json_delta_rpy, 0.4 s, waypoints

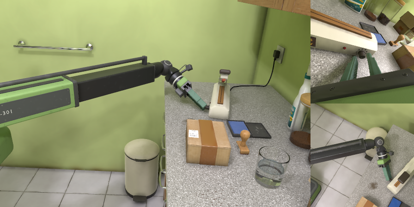R 843 464 468, 67 -57 -47, -18 -74 64, 27. Camera 639 -584 940, -1 91 -41, 100 2 4

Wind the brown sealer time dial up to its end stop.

{"arm": {"position": {"x": 7.1, "y": -4.0, "z": -2.8}, "rotation": {"roll": 0.2, "pitch": 0.7, "yaw": -0.6}, "grip": 0.00}}
